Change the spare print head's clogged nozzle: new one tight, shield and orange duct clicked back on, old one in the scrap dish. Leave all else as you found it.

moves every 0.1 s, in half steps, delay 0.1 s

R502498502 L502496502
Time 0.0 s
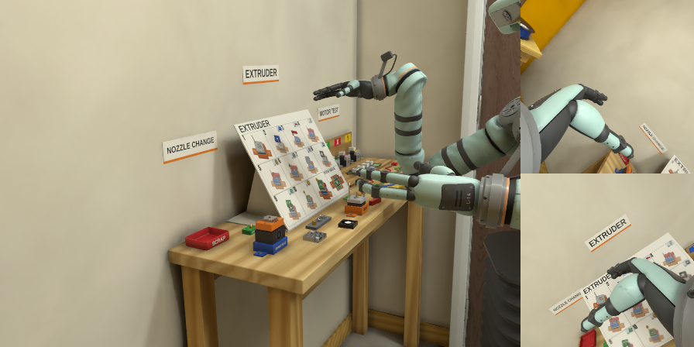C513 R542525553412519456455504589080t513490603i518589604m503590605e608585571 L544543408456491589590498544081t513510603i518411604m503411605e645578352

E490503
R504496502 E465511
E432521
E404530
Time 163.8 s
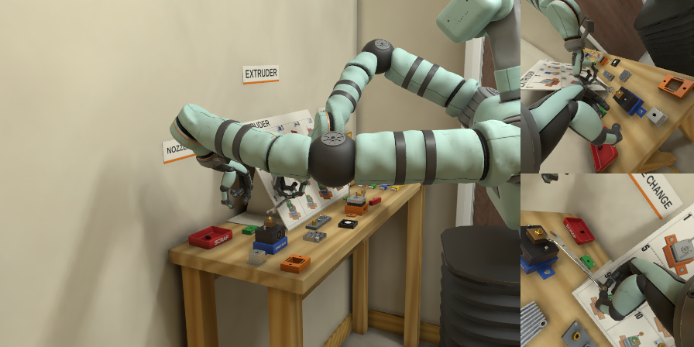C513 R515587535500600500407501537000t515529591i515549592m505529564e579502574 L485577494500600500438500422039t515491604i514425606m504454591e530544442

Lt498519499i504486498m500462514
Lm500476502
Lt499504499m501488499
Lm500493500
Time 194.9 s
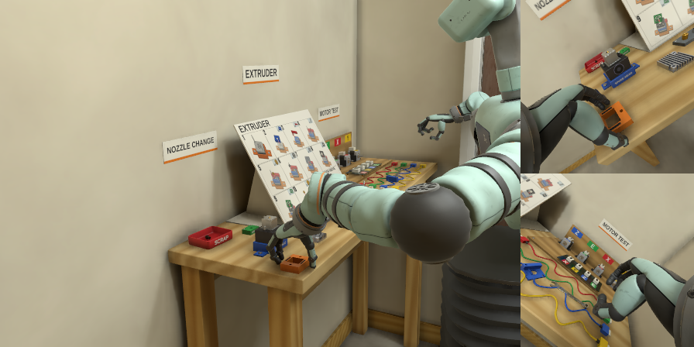C513 R647575676457590507421459545012t515522591i515556592m505537562e692572598 L514603478514596524586500449061t513497605i518424605m503424605e549553384

Li500504500m500505500
Lt500496500i500504500m500505500
Lt500496500i500505500m500505500
Lt500496500m500505500
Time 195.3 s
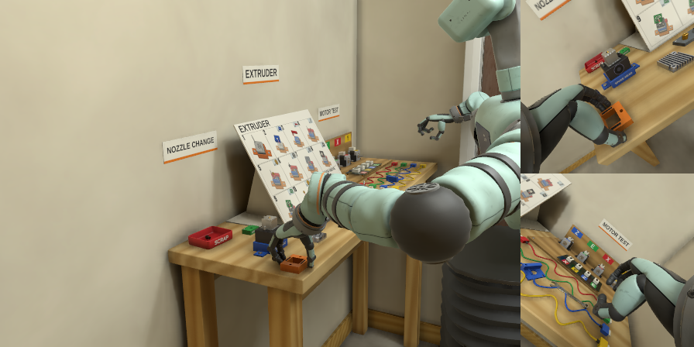C513 R647575676457590507421459545012t515522591i515556592m505537562e692572598 L514603478514596524586500449049t513492605i518429605m503431605e549553384

Lt500496500i500505500m500505500
Lt500496500i500505500m500505500
Lt500496500i500505500m500505500
Lt500501500i500505500m501500500
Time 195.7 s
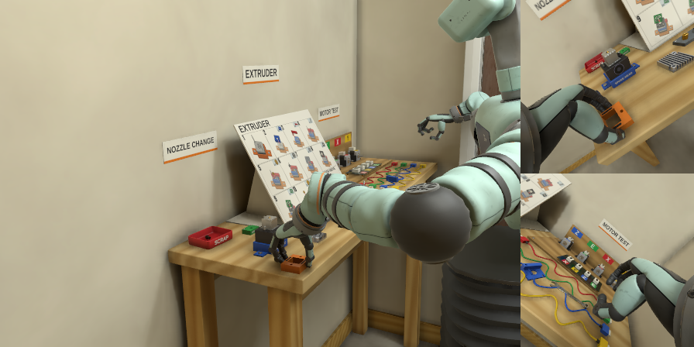C513 R647575676457590507421459545012t515522591i515556592m505537562e692572598 L514603478514596524586500449040t513488605i518435605m503436605e549553384

Li500503500m500499500
Lt501481497i500511498m500506499
Lt503462488i499522493m500513496
Lt506451477i499530488m500517494
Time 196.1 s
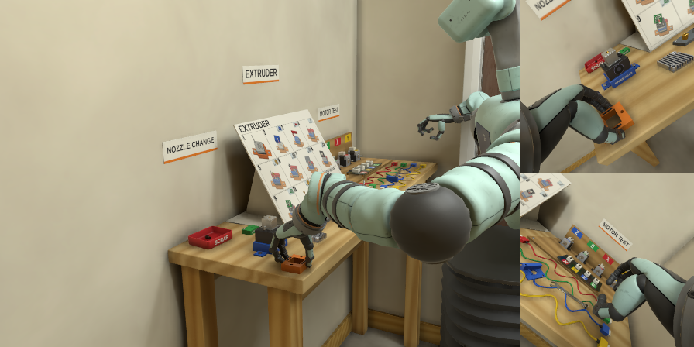C513 R647575676457590507421459545012t515522591i515556592m505537562e692572598 L514603478514596524586500449037t513487605i518438605m503437605e549553384

hold
Lt506453476i500533486m501519493
hold
Lt505453476
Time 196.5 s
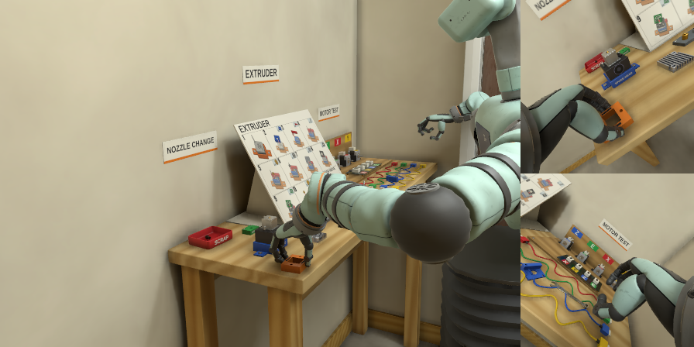C513 R647575676457590507421459545012t515522591i515556592m505537562e692572598 L514603478514596524586500449035t514485605i516437605m503438605e549553384

hold
L501486499
L501464499
L500438497
L500416497
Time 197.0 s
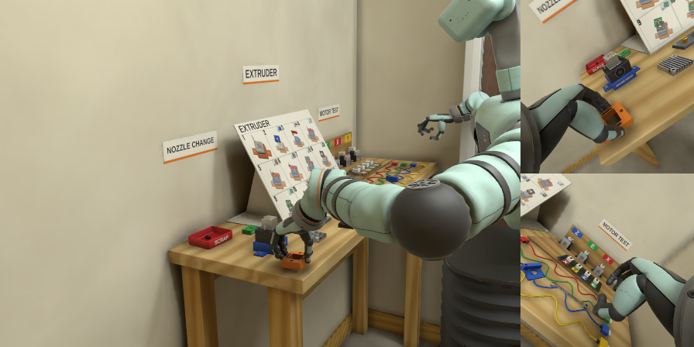C513 R647575676457590507421459545012t515522591i515556592m505537562e692572598 L514600478514596524586500449035t514485605i516438605m503438605e549551383

L496412513e487452513
L484426538t503453476
L473450561
L466478576500502500500
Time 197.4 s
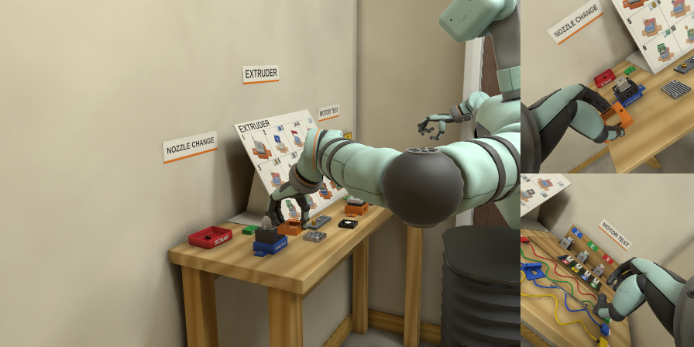C513 R647575676457590507421458545012t515522591i515556592m505537562e692572598 L512583482514596524586500449035t514485605i516438605m503438605e545542387

L466494582
L467496578
L474500559501502501500
L486506537
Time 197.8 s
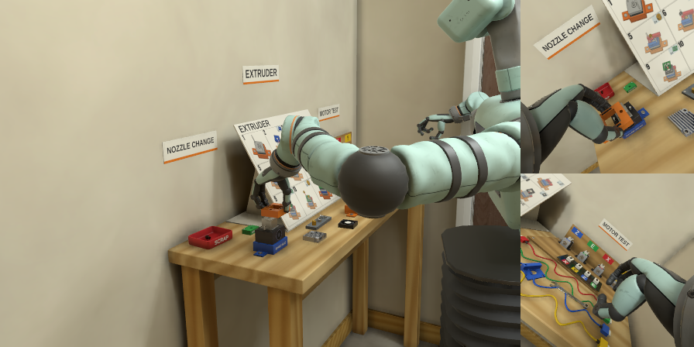C513 R647575676457590507421459545012t515522591i515556592m505537562e692572598 L504580499515596523585499448035t512485605i516438605m503438605e535545404

L494508517
hold
hold
L500498497
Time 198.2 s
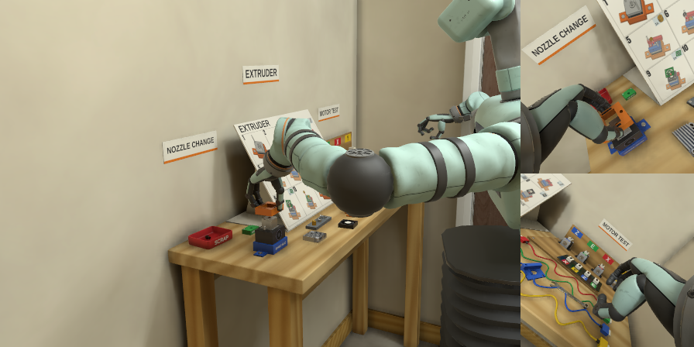C513 R647575676457590507421459545012t515522591i515556592m505537562e692572598 L502582505515596523585500447035t512485605i516438605m503438605e534546409

hold
L504500499500500508500
L510506501496502524500
L511510503494502528500
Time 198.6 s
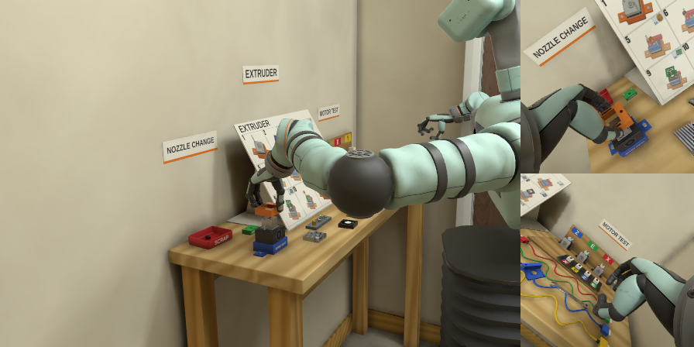C513 R647575676457590507421459545012t515522591i515556592m505537562e692572598 L502582505509597523585504447035t512485605i516438605m503438605e534547409

L507508501497500523500
L504506499497500514500
L503504497
L500502497
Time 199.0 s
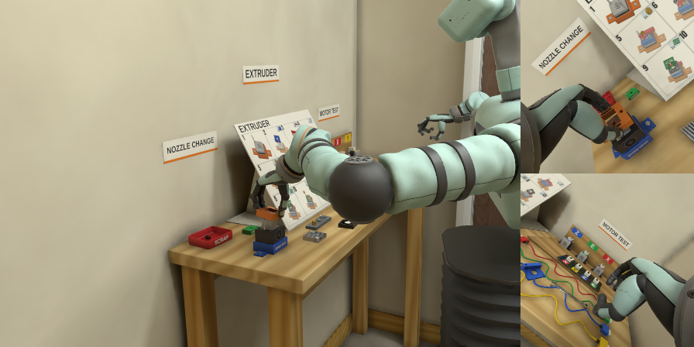C513 R647575676457590507421459545012t515522591i515556592m505537562e692572598 L503585506495598519583515446035t512485605i516438605m503438605e534549410

L497500497
L496498496
L496498496
L494500497503500494500
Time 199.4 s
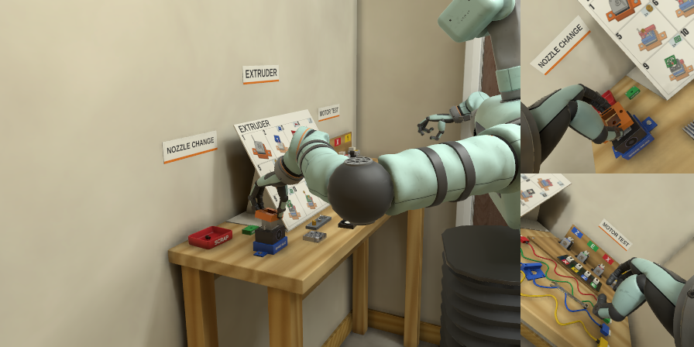C513 R647575676457590507421459545012t515522591i515556592m505537562e692572598 L502585505495598519583515446035t512485605i516438605m503438605e534549410

L493502496504500484500
L493506496504500476500
L497508497506500475500
L500506497506500480500
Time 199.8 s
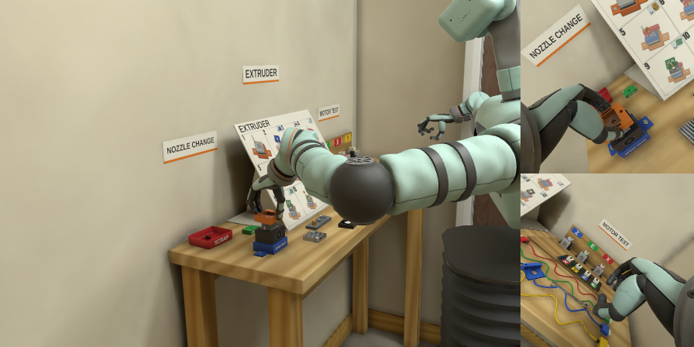C513 R647575676457590507421459545012t515522591i515556592m505537562e692572598 L502587505509597522584505446035t512486604i516438605m503438605e534549410

L500502497
L501500499
L503498497500500500500
hold
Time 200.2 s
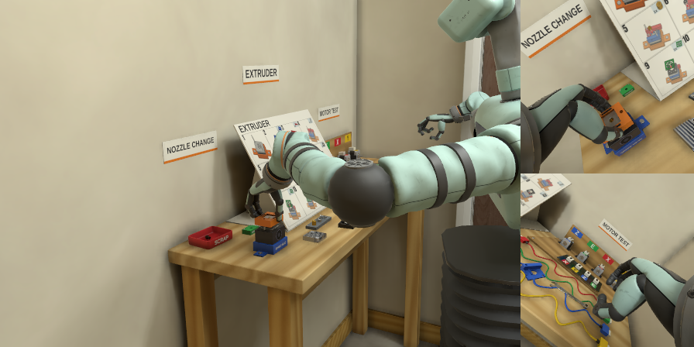C513 R647575676457590507421459545012t515522591i515556592m505537562e692572598 L502588505515596524584501446035t512486604i516438605m503438605e534550409

hold
hold
L501498499500498500500
L501498499500496500500
L501498499
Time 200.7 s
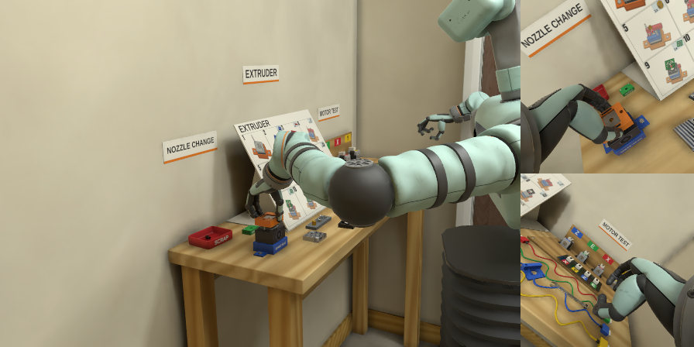C513 R647575676457590507421459545012t515522591i515556592m505537562e692572598 L502588505515596524585500447035t512486604i516438605m503438605e534550410

L501502499
hold
L501502499
L501504499
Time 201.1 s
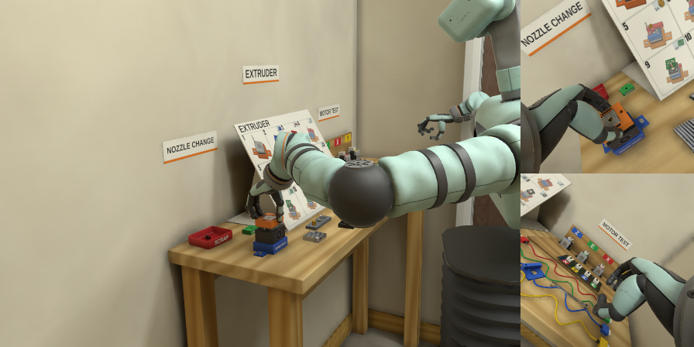C513 R647575676457590507421459545012t515522591i515556592m505537562e692572598 L502589505515596524585500447035t512486604i516438605m503438605e534550410

L501504499
hold
hold
hold
L500502497
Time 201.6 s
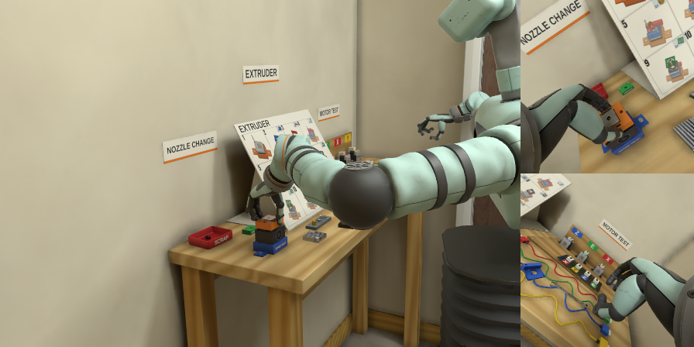C513 R647575676457590507421459545012t515522591i515556592m505537562e692572598 L502590506515596524585500447035t511486604i516438605m503438605e534551410

L500508497
L500510497
L500514497
L500518497
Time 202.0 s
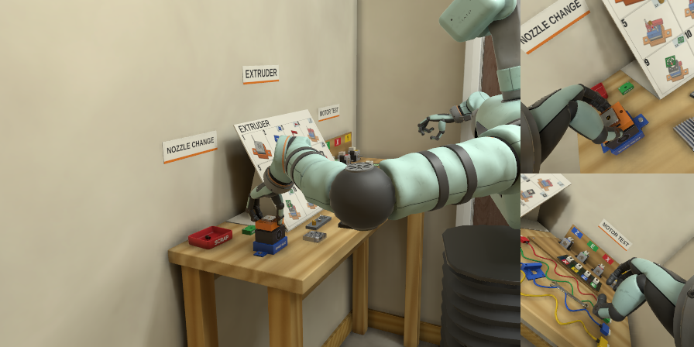C513 R647575676457590507421458545012t515522591i515556592m505537562e692572598 L502590505514596525585501447035t512486604i516438605m503438605e534552410

L500522497
L500522497t507452476
L500524497499500499500
L500526497
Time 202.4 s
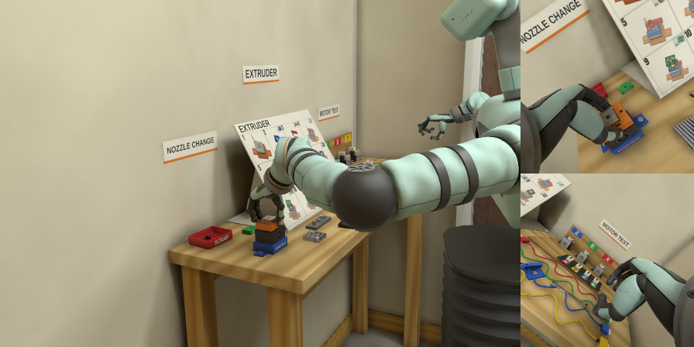C513 R648575676457590507421458545012t515522591i515556592m505537562e692572598 L502591505514596525585501447035t512486604i517438605m504438605e534552410

L501526499
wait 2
L501520499
L501512499
L501506499
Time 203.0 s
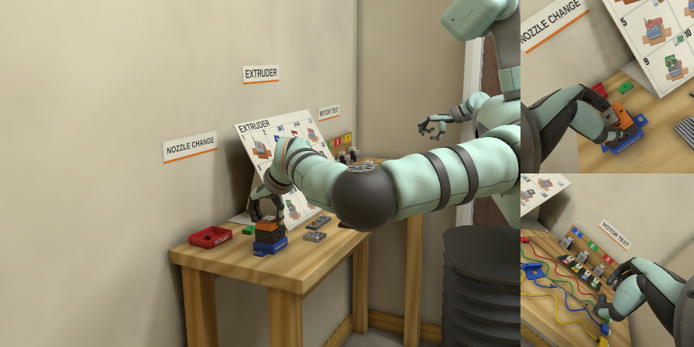C513 R647575676457590507421458545012t515522591i515556592m505537562e692572598 L502591505515596524585501447035t513486604i517438605m504438605e534552410

L501500499
L501496499
L501496499
hold
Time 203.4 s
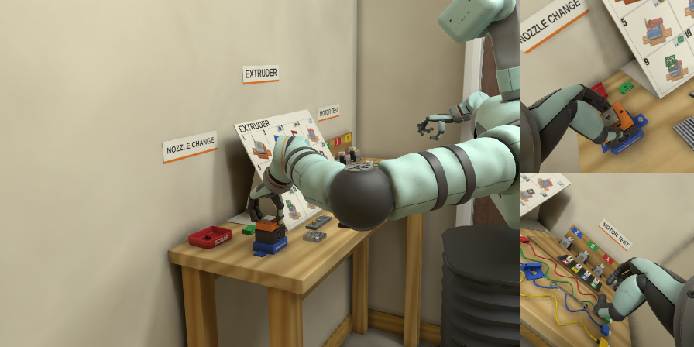C513 R647575676457590507421459545012t515522591i515556592m505537562e692572598 L502590505515596524585500447035t512486604i516439605m504438605e534552410

hold
Lt503473493i500517496m500509498
L501498499t500501500i500501500m500501500
Li500499500m500499500
Lt500501500i500499500m500499500
L503496497t500501500i500498500m500498500
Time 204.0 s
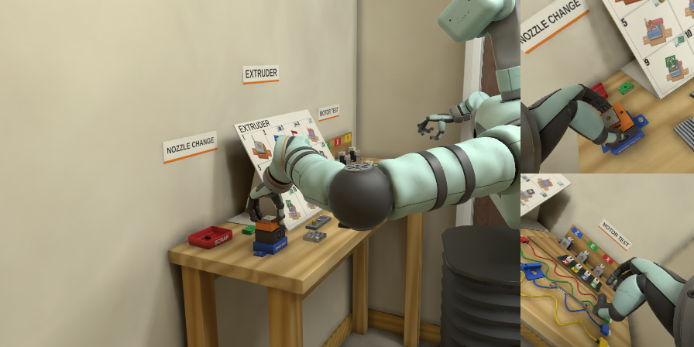C513 R647575676457590507421459545012t515522591i515556592m505537562e692572598 L502590506515596524585500447040t512489605i517437605m503437605e534551410

L501492496t501501500i500498500m500497500
L499476493t501507499i500491500m500491500
L497458486501500499500t501510500i501487500m500487500
L497442469507504496500t500511500i501485500m500486500
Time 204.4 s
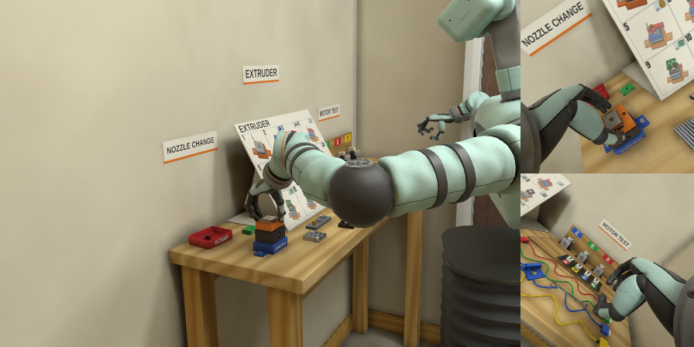C513 R647575676457590507421459545012t515522591i515556592m505537562e692572598 L501585504515596524585500447054t513495604i517428606m503428605e534549409

L500434452511508492500t500506500i501492500m500492500
L507436436516512487500i500498500m500498500
L513442428517516486500i500501500
L513448431518516485500
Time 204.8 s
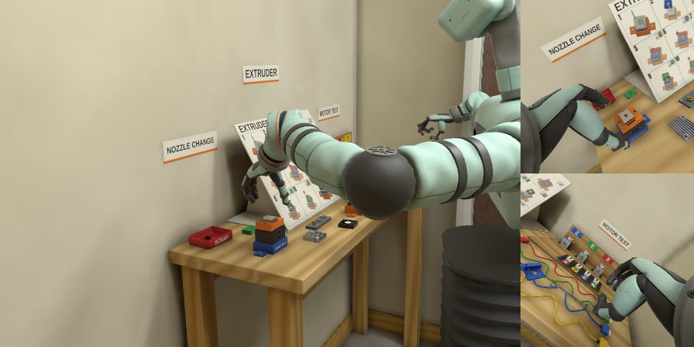C513 R647575676457590507421458545012t515522591i515556592m505537562e692572598 L502573494523592532581500441067t513500604i517421606m503421605e538544399

L512456441517514486500
L507470456513510490500
L504480470507506493500
hold
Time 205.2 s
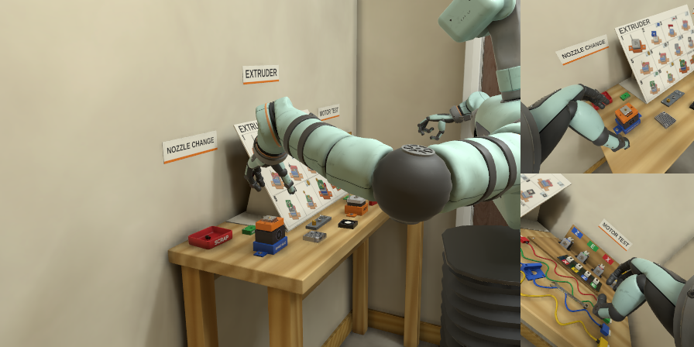C513 R647575676457590507421458545012t515522591i515556592m505537562e692572598 L505565483534586539575500434067t513500604i517421606m503421606e544542388

L503496494501502499500
hold
hold
hold
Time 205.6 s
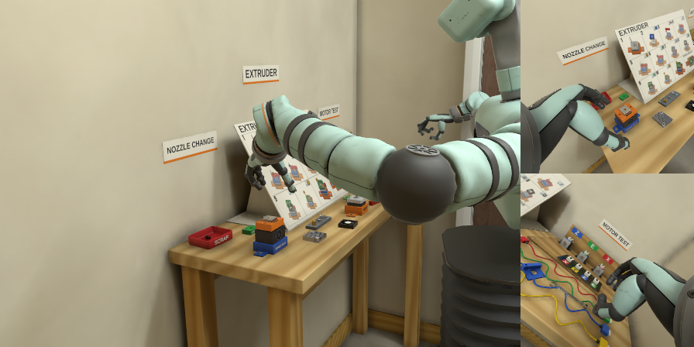C513 R647575676457590507421459545012t515522591i515556592m505537562e692572598 L505564482535585540575500433067t513500604i517421606m503421606e545542387

hold
hold
hold
hold
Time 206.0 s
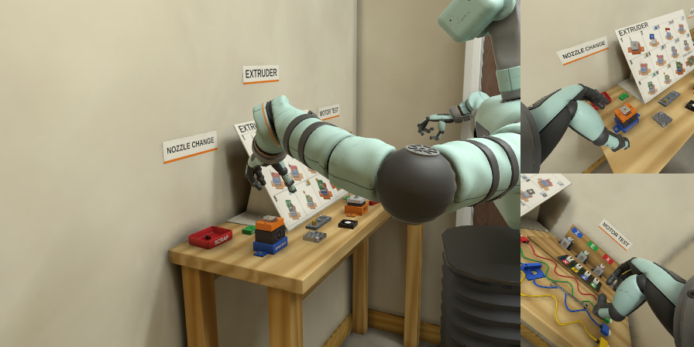C513 R647575676457590507421459545012t515522591i515556592m505537562e692572598 L505564482535585540575500433067t513500604i517421606m503421606e545542387

hold
hold
hold
hold
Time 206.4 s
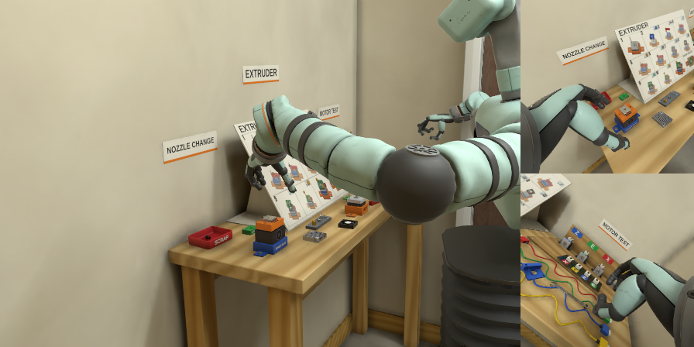C513 R647575676457590507421459545012t515522591i515556592m505537562e692572598 L505564482535585540575500433067t513500604i517421606m503421606e545542387

done
